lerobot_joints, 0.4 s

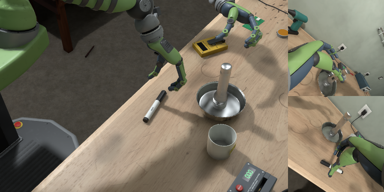R joints -50 71 -7 60 -39 50 58, 614 287 90, -12 -13 -98, 98 15 -14, 60, tips 15 4 146, 23 78 144, 6 78 144. L joints 58 50 33 76 -118 -48 136, 742 469 191, 31 -94 -16, -95 -31 0, 69, tips 15 1 145, 24 -83 144, 6 -84 144. Torso joints 517. Camera 1082 -390 904, -42 53 -73, 79 61 -2
{"right_j1.pos": -50.1, "right_j2.pos": 71.0, "right_j3.pos": -6.6, "right_j4.pos": 59.9, "right_j5.pos": -39.1, "right_j6.pos": 49.7, "right_j7.pos": 57.9, "right_grip.pos": 50, "right_thumb_x.pos": 15.3, "right_thumb_y.pos": 3.6, "right_thumb_z.pos": 145.6, "right_index_x.pos": 22.8, "right_index_y.pos": 78.4, "right_index_z.pos": 143.7, "right_middle_x.pos": 6.0, "right_middle_y.pos": 78.0, "right_middle_z.pos": 143.6, "left_j1.pos": 57.5, "left_j2.pos": 49.8, "left_j3.pos": 32.8, "left_j4.pos": 75.8, "left_j5.pos": -118.2, "left_j6.pos": -48.5, "left_j7.pos": 135.9, "left_grip.pos": 59, "left_thumb_x.pos": 15.0, "left_thumb_y.pos": 1.0, "left_thumb_z.pos": 144.7, "left_index_x.pos": 23.5, "left_index_y.pos": -83.0, "left_index_z.pos": 143.9, "left_middle_x.pos": 5.9, "left_middle_y.pos": -83.7, "left_middle_z.pos": 143.7, "t1.pos": 516.5}

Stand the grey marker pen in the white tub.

{"right_j1.pos": -50.2, "right_j2.pos": 71.4, "right_j3.pos": -6.7, "right_j4.pos": 59.7, "right_j5.pos": -39.1, "right_j6.pos": 49.4, "right_j7.pos": 58.1, "right_grip.pos": 50, "right_thumb_x.pos": 15.4, "right_thumb_y.pos": 3.6, "right_thumb_z.pos": 145.5, "right_index_x.pos": 22.8, "right_index_y.pos": 78.6, "right_index_z.pos": 143.7, "right_middle_x.pos": 6.0, "right_middle_y.pos": 77.8, "right_middle_z.pos": 143.7, "left_j1.pos": 57.5, "left_j2.pos": 49.8, "left_j3.pos": 32.8, "left_j4.pos": 75.7, "left_j5.pos": -118.2, "left_j6.pos": -48.5, "left_j7.pos": 136.0, "left_grip.pos": 59, "left_thumb_x.pos": 15.0, "left_thumb_y.pos": 1.8, "left_thumb_z.pos": 144.3, "left_index_x.pos": 23.5, "left_index_y.pos": -82.8, "left_index_z.pos": 143.9, "left_middle_x.pos": 5.8, "left_middle_y.pos": -83.2, "left_middle_z.pos": 143.7, "t1.pos": 516.6}
